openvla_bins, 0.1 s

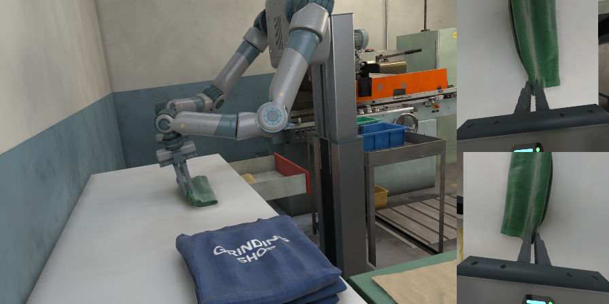R -201 78 1492, 20 97 14, -96 23 -19, 9. L -142 135 1259, 22 91 34, 94 -29 16, 10. Base. Camera 1287, -11 -97 -23

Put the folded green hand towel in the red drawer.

132 122 128 127 129 129 11 131 121 128 129 126 132 11 128 128 128
